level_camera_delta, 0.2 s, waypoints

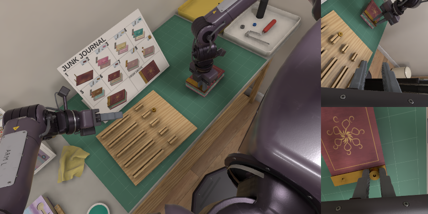R 79 775 559, 0 100 0, 63 0 -78, 17. L -217 581 330, 73 57 39, 68 -67 -29, 26. Base. Camera 831, -11 85 51, 99 13 0

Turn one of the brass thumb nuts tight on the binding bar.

R500504500500512500483 L500500500500500500500 B500500500
